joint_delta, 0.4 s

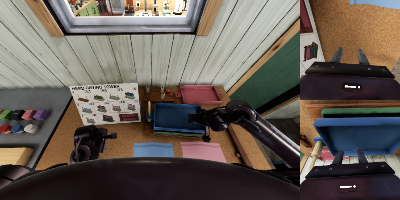R joints -5 62 -9 138 -77 -49 125, 384 -253 179, 48 0 -87, -1 100 -1, 41. L joints -41 -2 3 140 8 -96 78, 257 249 106, 6 0 -100, -100 0 -6, 48. Torso joints 815. Base. Head 0 54. Camera 125 -2 716, 58 0 -81, 0 -100 0

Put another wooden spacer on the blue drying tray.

R689434323431534473425500 L499498501500500501498500 B500500500
